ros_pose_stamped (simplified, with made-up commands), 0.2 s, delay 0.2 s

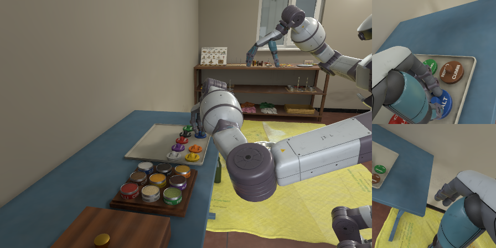R 591 -363 1117, 0 0 -100, 100 0 0, 119, tips 21 -14 152, 30 130 154, 6 130 155. L 810 -33 834, 0 0 -100, -85 53 0, 12, tips 22 -42 153, 34 -75 154, 9 -74 154. Base. Camera 439 960 1265, 39 -85 -35, -91 -40 -2
right_pose: {position: {x: 0.5906, y: -0.3635, z: 1.1170}, orientation: {x: 0.707, y: 0.707, z: 0.000, w: 0.000}}
right_gripper: {position: 0.1190}
right_thumb: {thumb_x: 0.0213, thumb_y: -0.0135, thumb_z: 0.1519}
right_index: {index_x: 0.0300, index_y: 0.1296, index_z: 0.1536}
right_middle: {middle_x: 0.0057, middle_y: 0.1302, middle_z: 0.1545}
left_pose: {position: {x: 0.8104, y: -0.0328, z: 0.8336}, orientation: {x: 0.483, y: -0.876, z: -0.001, w: 0.001}}
left_gripper: {position: 0.0118}
left_thumb: {thumb_x: 0.0217, thumb_y: -0.0421, thumb_z: 0.1530}
left_index: {index_x: 0.0336, index_y: -0.0745, index_z: 0.1543}
left_middle: {middle_x: 0.0092, middle_y: -0.0741, middle_z: 0.1542}
base: {forward: 0.0000, left: 0.0000, turn_left: 0.000}

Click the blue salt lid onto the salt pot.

right_pose: {position: {x: 0.5907, y: -0.3635, z: 1.1171}, orientation: {x: 0.707, y: 0.707, z: 0.000, w: 0.000}}
left_pose: {position: {x: 0.8104, y: -0.0329, z: 0.8336}, orientation: {x: 0.483, y: -0.876, z: -0.001, w: 0.001}}
left_gripper: {position: 0.0075}
left_thumb: {thumb_x: 0.0217, thumb_y: -0.0439, thumb_z: 0.1531}
left_index: {index_x: 0.0337, index_y: -0.0695, index_z: 0.1544}
left_middle: {middle_x: 0.0093, middle_y: -0.0717, middle_z: 0.1546}
